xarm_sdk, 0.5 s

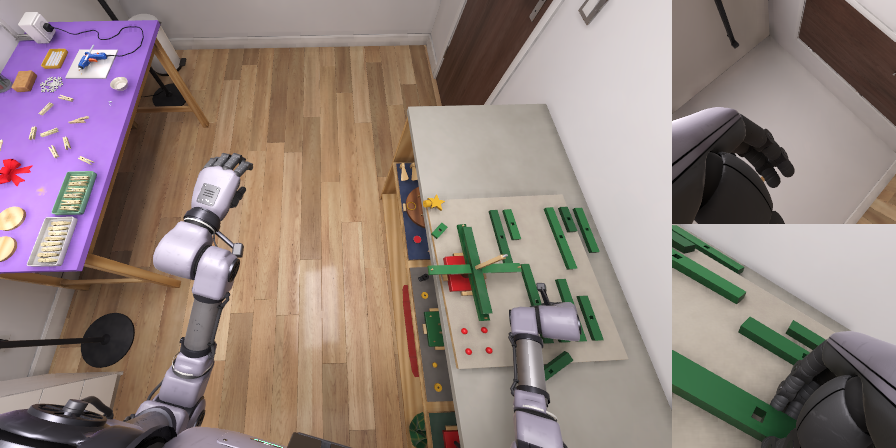R 412 -580 34, 13 3 -99, 26 -97 1, 20, tips 15 28 124, 22 63 125, 5 63 125, -11 40 63, -27 37 57. L 478 294 345, 69 8 -72, -73 12 -68, 42, tips 15 -18 124, 23 -76 125, 5 -75 125, -13 -76 122, -34 -76 109. Base. Head 13 69. Camera 215 13 882, 35 8 -93, 23 -97 0
right.set_servo_cartesian([412.1, -579.8, 33.8, 179.6, -7.8, 15.2])
right.set_gripper_position(179)
right.move_thumb(14.8, 27.9, 124.1)
right.move_index(21.9, 62.8, 125.2)
right.move_middle(5.0, 63.2, 125.1)
right.move_ring(-11.4, 39.9, 63.2)
right.move_little(-27.1, 37.4, 56.9)
left.set_servo_cartesian([478.3, 294.4, 344.7, -137.0, 8.2, -92.0])
left.set_gripper_position(375)
left.move_thumb(15.2, -18.2, 124.2)
left.move_index(23.1, -75.6, 125.2)
left.move_middle(5.0, -75.3, 125.1)
left.move_ring(-13.4, -76.3, 121.8)
left.move_little(-34.2, -76.5, 109.4)
base.move(0.0, 0.0, 0.0)
head.move(13.3, 68.8)

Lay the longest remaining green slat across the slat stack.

right.set_servo_cartesian([410.9, -577.9, 65.9, 180.0, -7.8, 15.0])
right.set_gripper_position(44)
right.move_thumb(16.8, 48.6, 117.3)
right.move_index(20.8, 51.0, 121.0)
right.move_middle(5.0, 50.2, 120.2)
right.move_ring(-11.4, 41.0, 57.2)
right.move_little(-27.1, 38.4, 52.9)
left.set_servo_cartesian([477.8, 295.0, 344.5, -137.0, 8.3, -92.0])
left.set_gripper_position(374)
left.move_thumb(15.3, -18.0, 124.2)
left.move_index(22.9, -75.2, 125.2)
left.move_middle(5.0, -74.8, 125.3)
left.move_ring(-13.7, -76.0, 121.7)
left.move_little(-34.4, -76.3, 109.5)
